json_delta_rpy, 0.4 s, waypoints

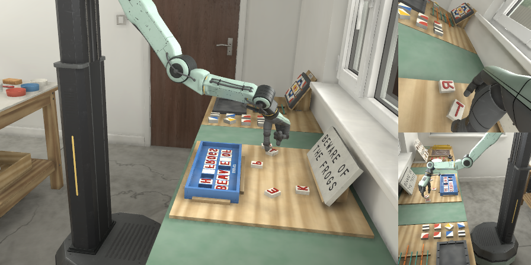R 708 -25 55, 2 2 -100, 58 81 2, 40, tips 19 15 149, 20 96 150, 8 53 89, -13 48 80. Base. Camera 599 -1521 614, -13 93 -33, 99 15 3

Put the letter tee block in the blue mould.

{"arm": {"position": {"x": -0.2, "y": -1.5, "z": -20.1}, "rotation": {"roll": 0.0, "pitch": 0.1, "yaw": -0.5}, "grip": 0.21, "thumb": {"thumb_x": 0.0, "thumb_y": 11.9, "thumb_z": 0.0}, "index": {"index_x": 0.0, "index_y": -12.1, "index_z": 0.0}, "middle": {"middle_x": 0.0, "middle_y": 0.0, "middle_z": 0.1}, "ring": {"ring_x": 0.0, "ring_y": -0.1, "ring_z": -0.6}}}
